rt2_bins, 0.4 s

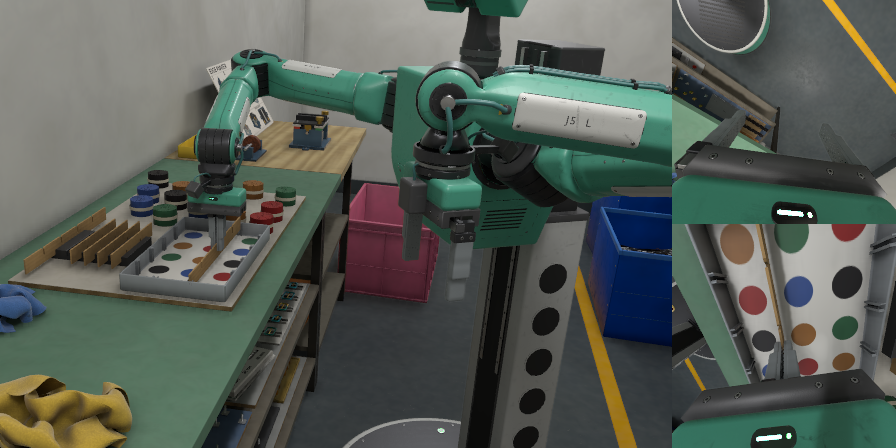R 507 -193 56, 0 0 -100, 89 -46 0, 2. L 357 467 268, 0 0 -100, 0 100 0, 110. Base. Camera 726 1153 594, -32 -89 -34, -95 32 5

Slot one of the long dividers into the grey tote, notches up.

0 128 128 118 128 128 128 254 128 128 128 128 128 128 0 128 128 128
